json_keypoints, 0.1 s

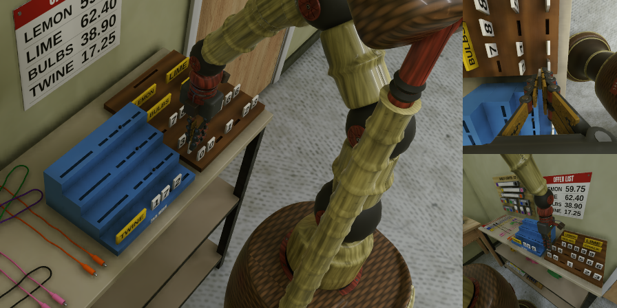R 479 -25 89, 1 -1 -100, -97 -22 0, 5. Camera -227 766 1302, 39 -52 -76, -66 -73 17
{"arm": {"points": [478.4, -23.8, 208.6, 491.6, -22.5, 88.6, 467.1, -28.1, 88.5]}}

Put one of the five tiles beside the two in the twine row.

{"arm": {"points": [449.8, 14.6, 202.1, 460.0, 16.7, 82.1, 440.5, 12.2, 82.1]}}
